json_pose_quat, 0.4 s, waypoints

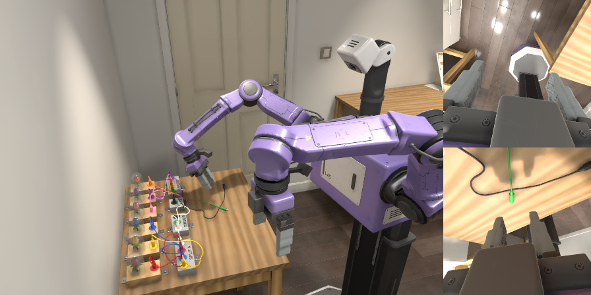R 474 -362 113, -36 31 -88, -65 -76 -1, 36. L 531 249 382, 0 0 -100, 0 -100 0, 94. Base. Camera 798 718 882, -30 -83 -47, -93 36 -6
{"right": {"position": [0.474, -0.362, 0.113], "rotation": [0.088, -0.911, 0.332, 0.229], "gripper": 0.036}, "left": {"position": [0.531, 0.249, 0.382], "rotation": [0.000, -1.000, 0.001, -0.001], "gripper": 0.094}, "base": [0.000, 0.000, 0.000]}

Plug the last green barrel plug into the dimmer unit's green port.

{"right": {"position": [0.447, -0.325, 0.048], "rotation": [0.205, -0.799, 0.379, 0.419]}}
